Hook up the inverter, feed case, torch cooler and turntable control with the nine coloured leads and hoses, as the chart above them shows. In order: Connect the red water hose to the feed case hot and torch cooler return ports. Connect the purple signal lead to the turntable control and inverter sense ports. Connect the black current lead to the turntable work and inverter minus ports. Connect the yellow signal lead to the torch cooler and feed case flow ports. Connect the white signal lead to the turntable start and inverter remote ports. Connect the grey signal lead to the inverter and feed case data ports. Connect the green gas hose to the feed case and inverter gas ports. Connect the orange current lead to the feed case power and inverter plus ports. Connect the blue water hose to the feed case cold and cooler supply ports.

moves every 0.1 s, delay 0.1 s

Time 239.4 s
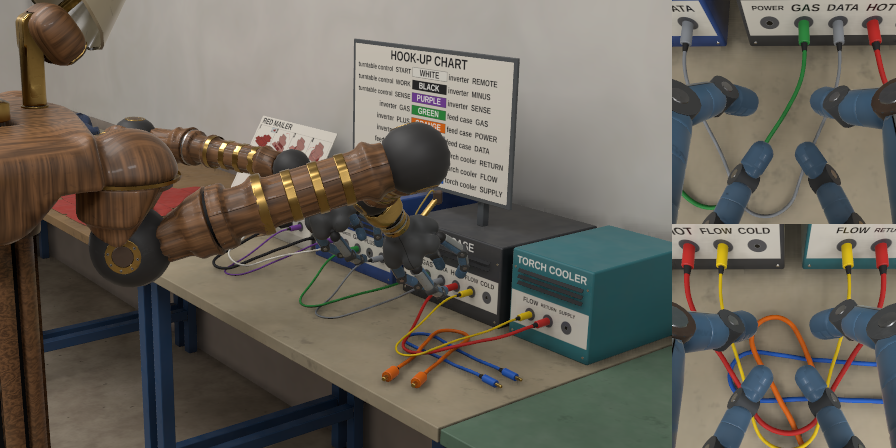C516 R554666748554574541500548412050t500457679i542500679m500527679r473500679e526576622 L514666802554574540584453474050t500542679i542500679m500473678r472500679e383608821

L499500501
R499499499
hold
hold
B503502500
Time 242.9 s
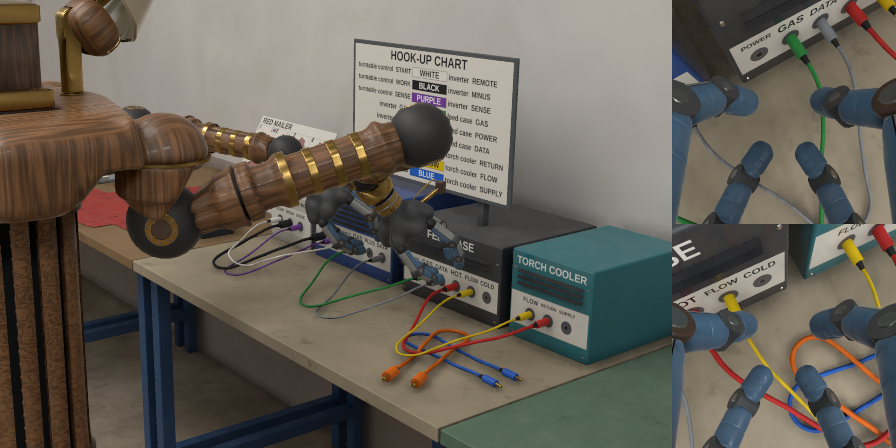C516 R557667768563577507454545424050t500457679i542500679m500527679r473500679e533576667 L517667819566575502555454430050t500542679i542500679m500473678r472500679e375607859

R497501483499517502500 L497500481499519501500
R497501483500517502500 L497500481499518501500
R498501483500517501500 L497501481499518500500
R498501483499517501500e499502510 L498501481499519500500
R497501483499517501500 L498500481500519501500
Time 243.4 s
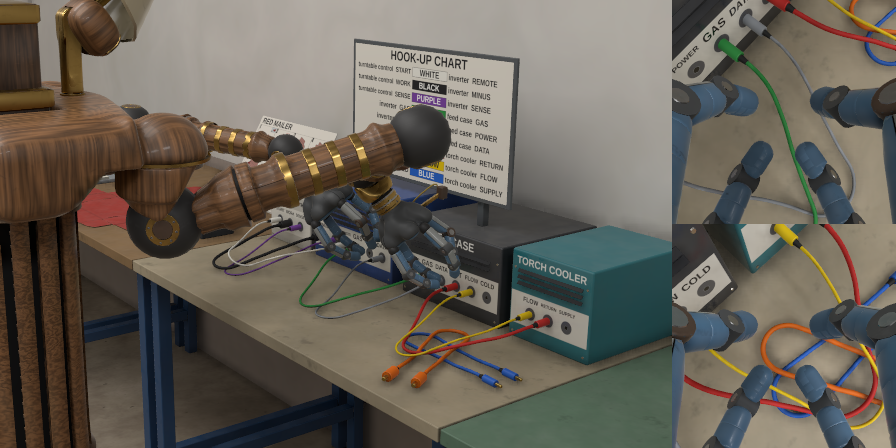C516 R555668759560579488431544443050t500457679i542500679m500527679r473500679e532577671 L515668808562575479528454416050t500542679i542500679m500473678r472500679e373607859

R497500483500516501500 L498500481500518501500
R498501483500516502500 L498500480499518500500
R498501483500517502500 L499500480499519500500
R497501484500517501500 L499501479500519500500
R497501484500516501500 L499501479500518501500
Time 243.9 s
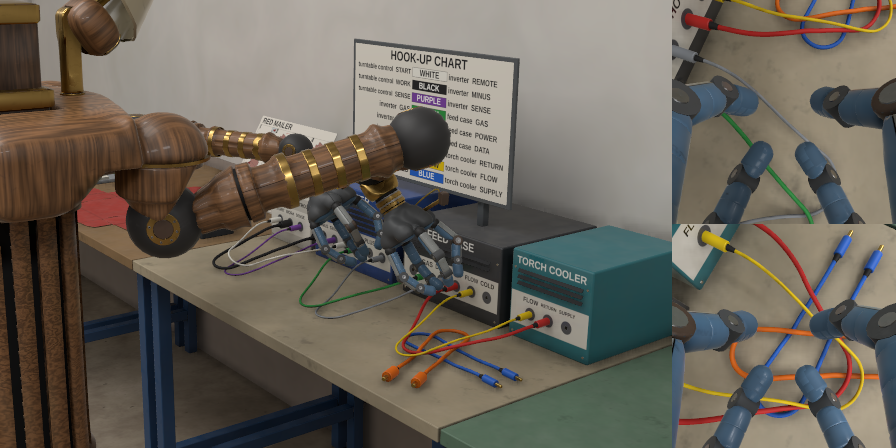C516 R554669750552580471415542467050t500457679i542500679m500527679r473500679e533579672 L514668798551576459497454411050t500542679i542500679m500473678r472500679e379614858

R497501484501516501500 L499500479500518501500
R498501483501517501500 L500500479500519500500
R497501483500517501500 L500500478500519500500
R497501484500516501500 L500501478500518501500
R497501485501516501500 L501501478500518501500
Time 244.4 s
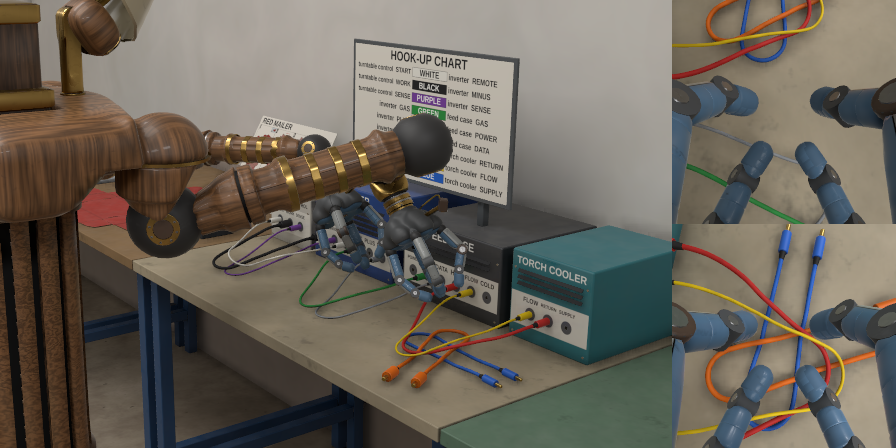C516 R552670741539582458409541495050t500457679i542500679m500527679r473500679e534581671 L513669786534576444467454417050t500542679i542500679m500473678r472500679e390620855

R497502484501517501500e500500500 L501501478501518500500
R497502484501517501500e497491502 L501500478501518500500
R497501485501516501500 L501500477500518500500
R496501485501516501500 L501501477500518501500
R496502484501517501500 L501501477501518501500
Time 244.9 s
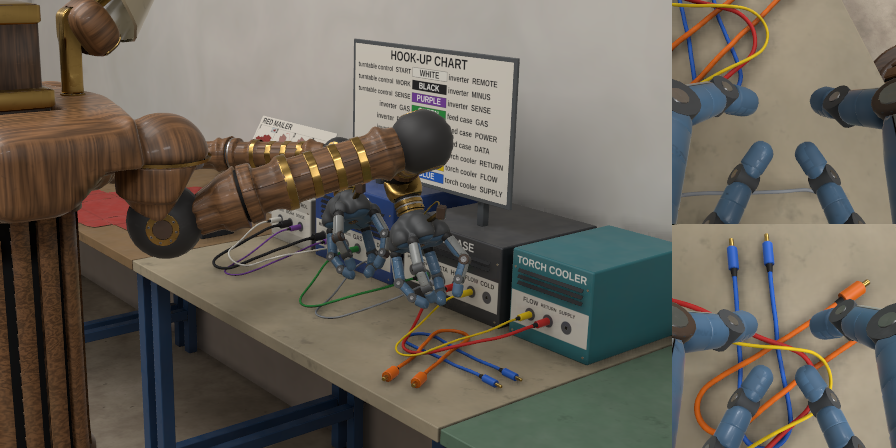C516 R550671732523583450412539525050t500457679i542500679m500527679r473500679e534579668 L513670774513576437441454433050t500542679i542500679m500473678r472500679e405623848

R497502484501517501500 L501501477501518500500
R497503484501516501500 L501501476500518500500
R496503484501516501500 L501502477500518500500
R496503484502516500500 L501501477501518500500
R496504484502516500500 L500501477501518500500
